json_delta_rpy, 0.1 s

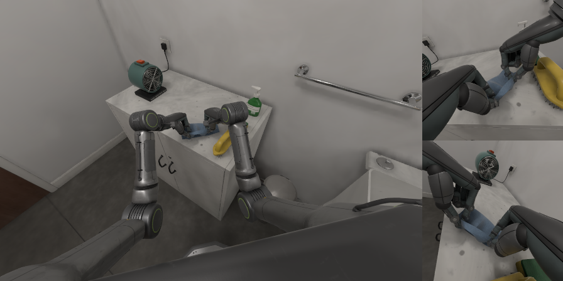R 660 -107 47, 8 15 -98, 98 17 11, 0, tips 18 51 146, 20 63 147, 8 53 74, -12 51 67, -26 50 61. L 653 -13 45, -7 -38 -92, -90 43 -10, 0, tips 18 -48 148, 20 -61 149, 7 -53 75, -12 -51 66, -26 -50 60. Camera 132 -15 611, 63 -13 -77, -20 -98 0

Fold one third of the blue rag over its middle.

{"right": {"position": {"x": -0.7, "y": 0.0, "z": -0.8}, "rotation": {"roll": -0.1, "pitch": 0.2, "yaw": 0.1}}, "left": {"position": {"x": -0.3, "y": 0.2, "z": -0.9}}}
